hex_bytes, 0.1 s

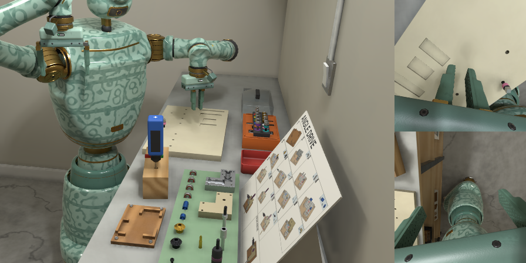R -366 319 1122, 0 100 0, -97 0 -23, 110. L 20 521 1419, 1 100 0, -92 1 -39, 17. Base. Camera 631, 2 40 92, 100 -4 0

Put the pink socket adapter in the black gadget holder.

80080080080080080000078B90080D8047FF75BD8E800800800
